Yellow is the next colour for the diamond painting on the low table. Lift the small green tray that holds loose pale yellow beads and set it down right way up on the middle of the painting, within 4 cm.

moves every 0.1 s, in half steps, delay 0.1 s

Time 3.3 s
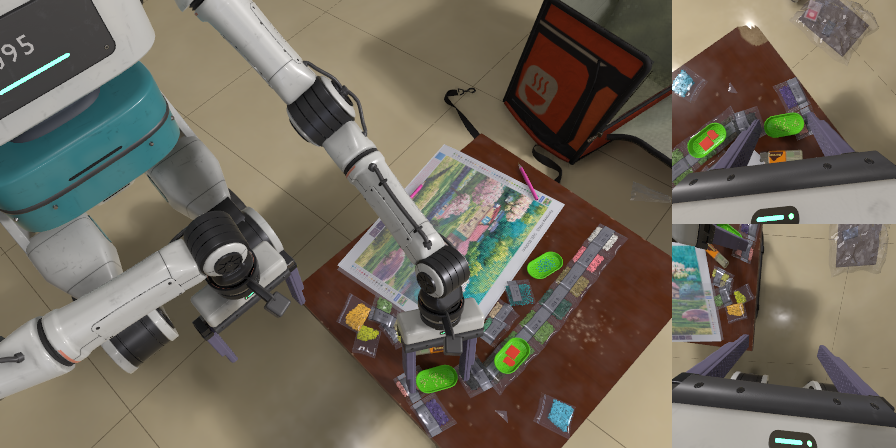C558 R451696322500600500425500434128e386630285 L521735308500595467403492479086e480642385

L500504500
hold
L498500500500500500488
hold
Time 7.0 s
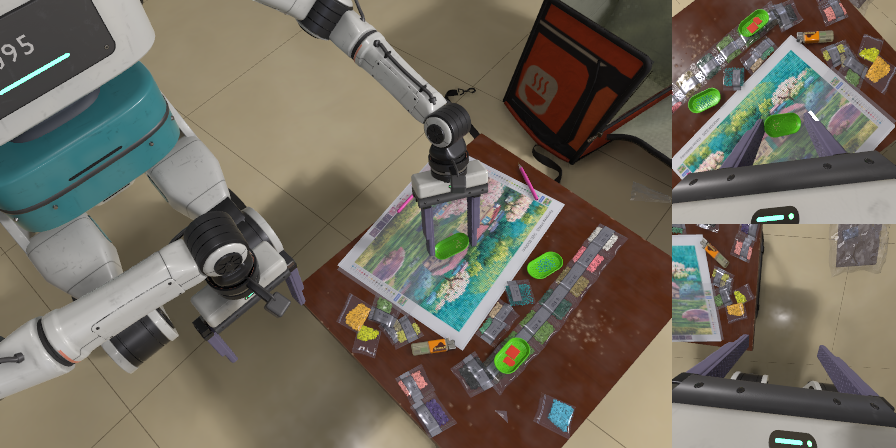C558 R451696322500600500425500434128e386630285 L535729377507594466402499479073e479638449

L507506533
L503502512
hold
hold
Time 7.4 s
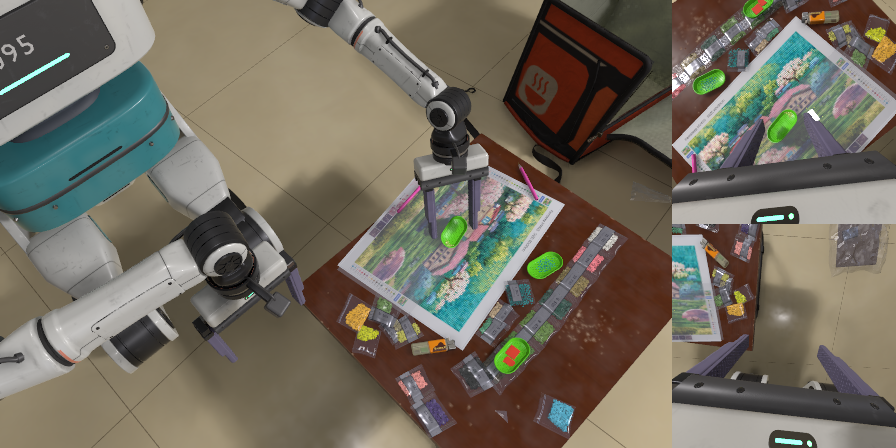C558 R451696322500600500425500434128e386630285 L536730383507594466402499479073e479637450

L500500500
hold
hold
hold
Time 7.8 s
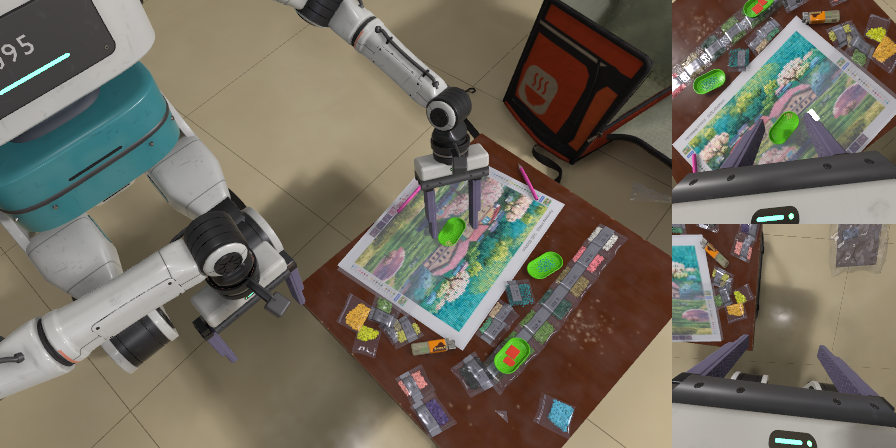C558 R451696322500600500425500434128e386630285 L536730383507594466402499479073e479637450

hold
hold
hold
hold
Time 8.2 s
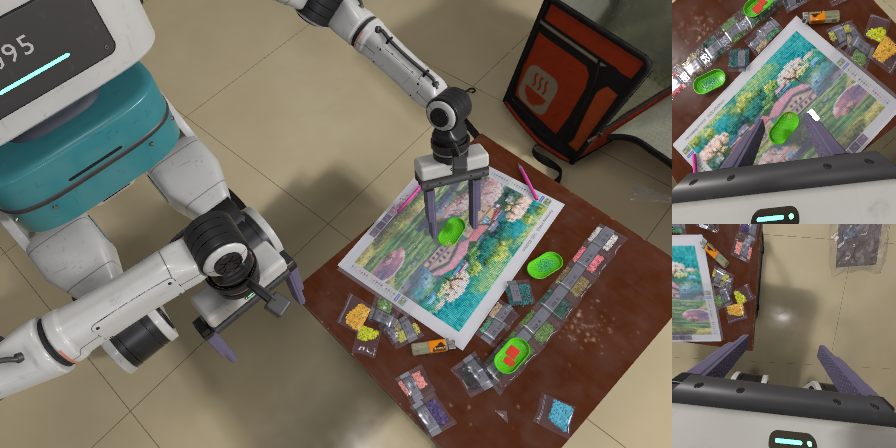C558 R451696322500600500425500434128e386630285 L536730383507594466402500479073e479637450

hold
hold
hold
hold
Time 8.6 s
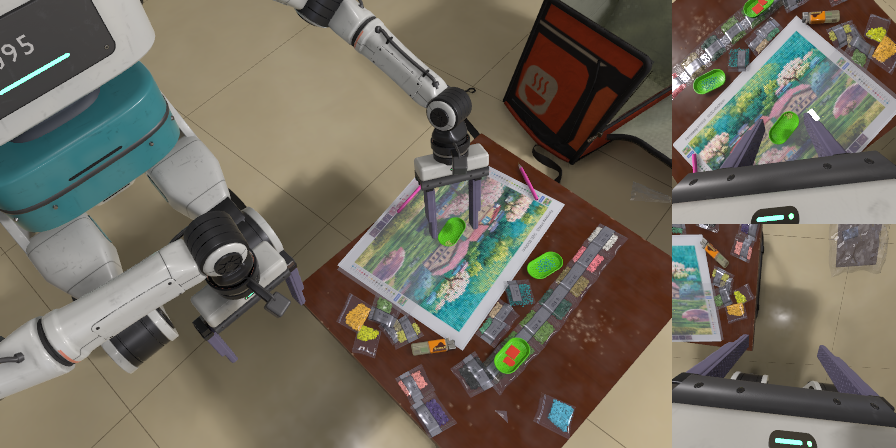C558 R451696322500600500425500434128e386630285 L536730383507594466402500479073e479637450

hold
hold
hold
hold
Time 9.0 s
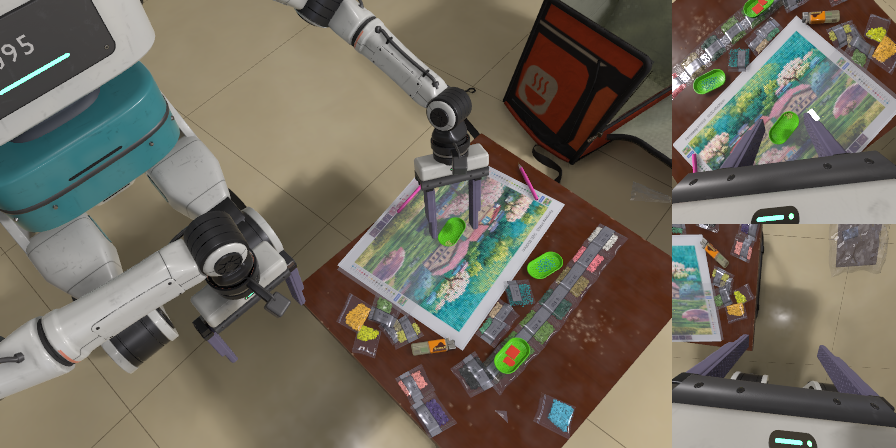C558 R451696322500600500425500434128e386630285 L536730383507594466402500479073e479637450

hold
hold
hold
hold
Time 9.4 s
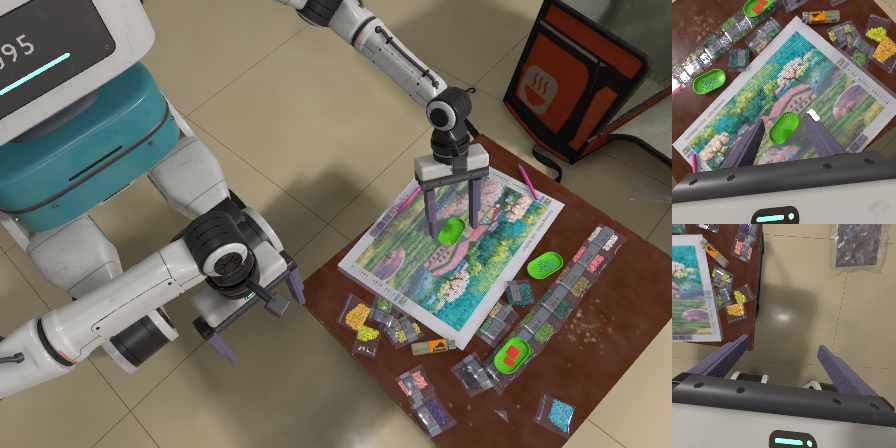C558 R451696322500600500425500434128e386630285 L536730383507594466402500479073e479637450

L500502500500504500479
L498502502500512500500
L498504502500520500500
L498504504500526500500
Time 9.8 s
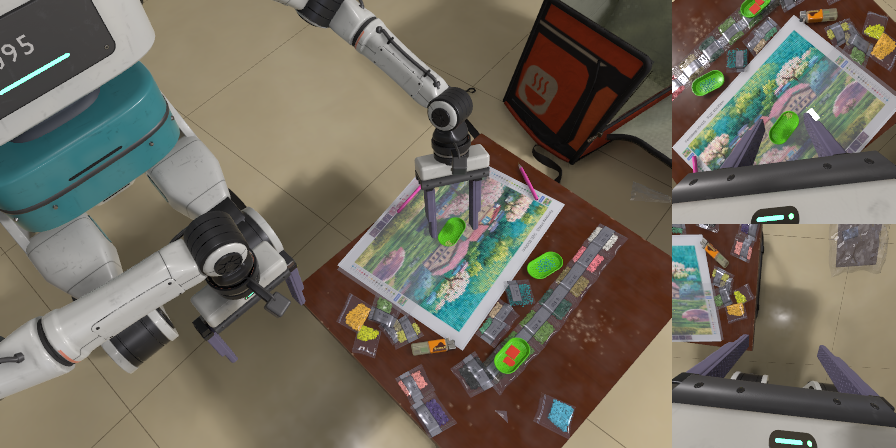C558 R451696322500600500425500434128e386630285 L536730383505594466401499485067e480637450

L498504504500532500500
L500504504500534500500
L500504502500534500500
L498506502500534500500
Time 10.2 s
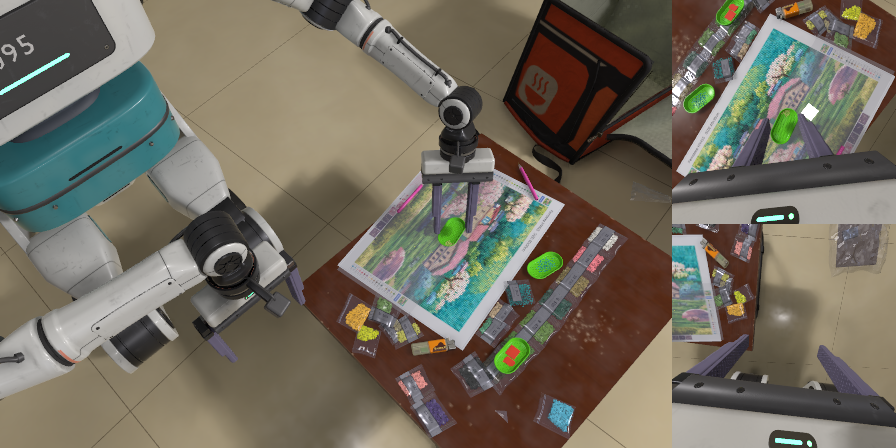C558 R451696322500600500425500434128e386630285 L536731384496594465400499509052e483637446

L498506502500534498500
L498506500500534498500
L500504500502534500500
L500504502502532500500
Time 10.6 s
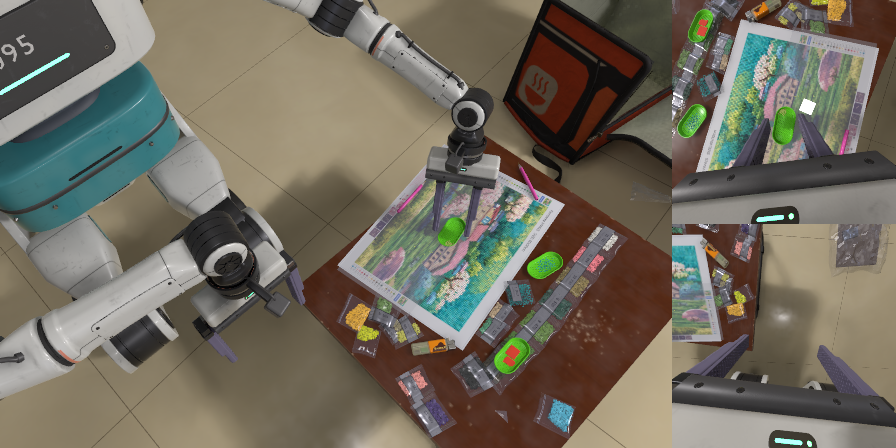C558 R451696322500600500425500434128e386630285 L536733384488594467406500535052e486637440

L500506502500528500500
L500506502500522500500
L500506500500518500500
L500508502502514500500
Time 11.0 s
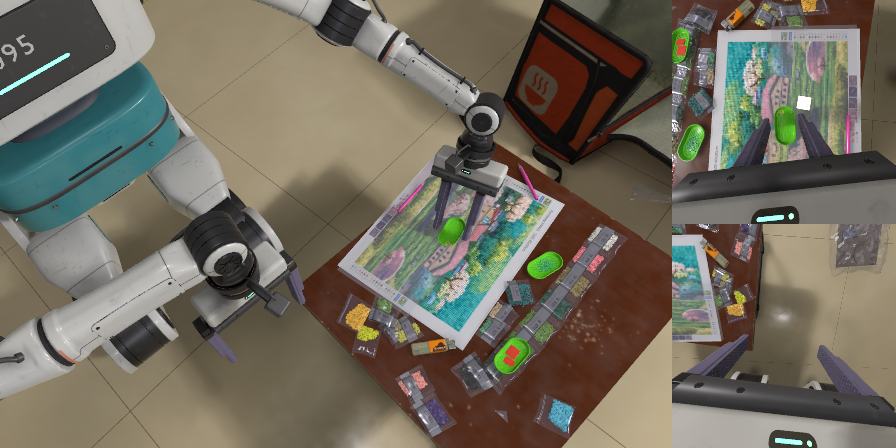C558 R451696322500600500425500434128e386630285 L536734384482594471415500553052e488637434

L500510500
L498512500
L500508500
hold
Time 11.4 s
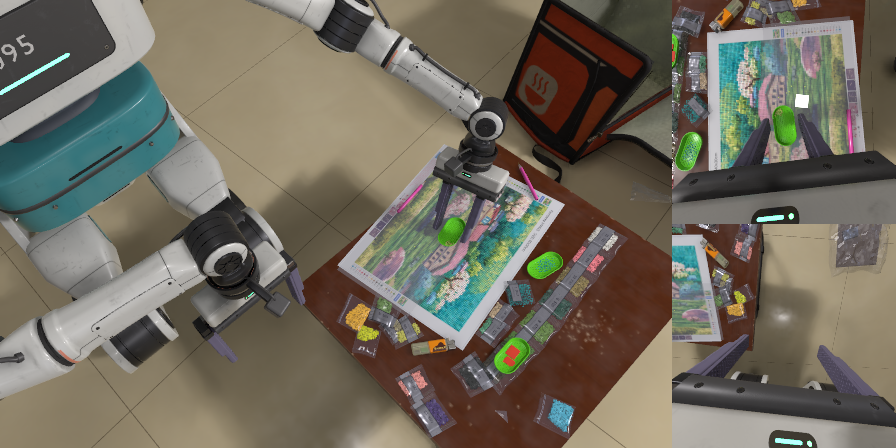C558 R451696322500600500425500434128e386630285 L535736384480594472418499557052e489638432

hold
L500500500500500500487
hold
hold
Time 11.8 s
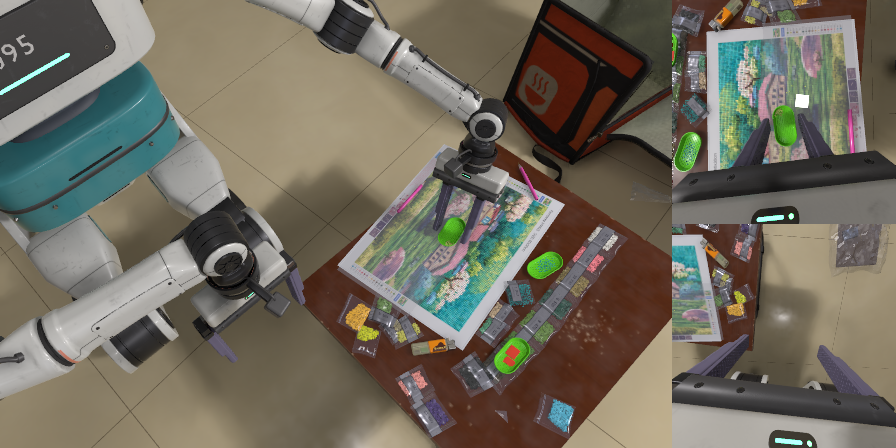C558 R451696322500600500425500434128e386630285 L536736384480594472418499557052e489638432

hold
hold
L500494500
L500488500
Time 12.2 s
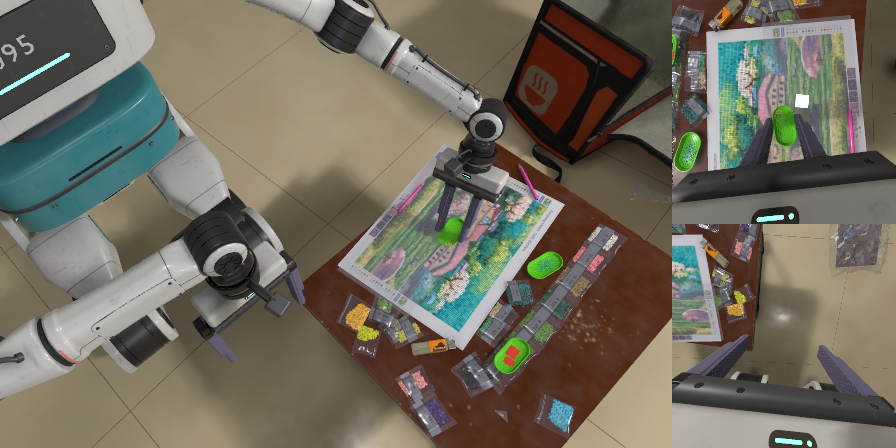C558 R451696322500600500425500434128e386630285 L535736384480594472418499557041e489638432

L500482502
L500480500
hold
hold
